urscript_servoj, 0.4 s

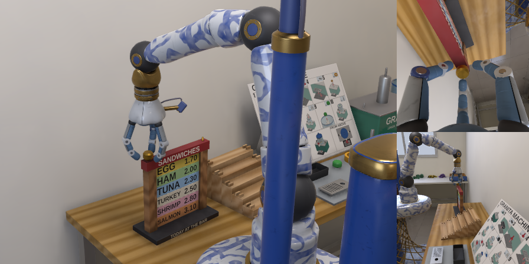R joints 25 18 41 102 -13 65 -111, 481 66 243, 0 -1 -100, -66 75 -1, 43, tips 0 -30 146, 26 15 147, -25 14 146. Torso joints 528. Base. Camera -671 797 865, 73 -56 -38, -61 -79 1
servoj([0.4289, 0.3177, 0.7162, 1.7732, -0.2352, 1.1360, -1.9295])
rq_move(178)
set_thumb([0.000, -0.030, 0.146])
set_index([0.026, 0.015, 0.147])
set_middle([-0.025, 0.014, 0.146])
set_torso([0.528])
set_base([0.000, 0.000, 0.0000])

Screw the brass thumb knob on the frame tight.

servoj([0.5753, 0.3575, 0.9046, 1.7819, -0.3127, 1.1395, -2.7005])
rq_move(214)
set_thumb([0.000, -0.020, 0.146])
set_index([0.018, 0.010, 0.146])
set_middle([-0.018, 0.011, 0.146])
